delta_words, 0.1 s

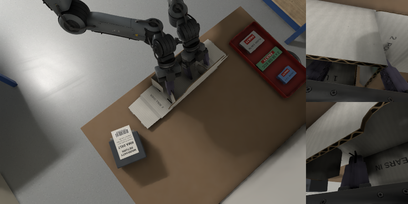R 79 889 265, 16 78 -60, 96 3 29, 2. L 206 914 374, 34 85 -41, 76 1 64, 94. Base. Camera 939, 0 97 24, 100 0 0

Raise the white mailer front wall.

R right 1 near 1 tipright 1 close 2 L left 1 down 7 away 3 tipaway 1 open 1 B500500500
